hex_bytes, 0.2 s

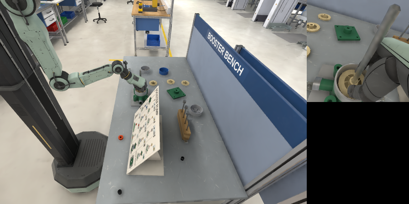R -65 711 906, 6 95 30, 98 0 -20, 16, tips 20 31 148, 20 80 150, 8 52 89, -13 48 79. Base. Camera 808, 3 68 73, 100 -4 0

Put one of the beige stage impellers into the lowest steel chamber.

7267F5680800800800D4380B8167F98057EC7F1800800800800800800800800800
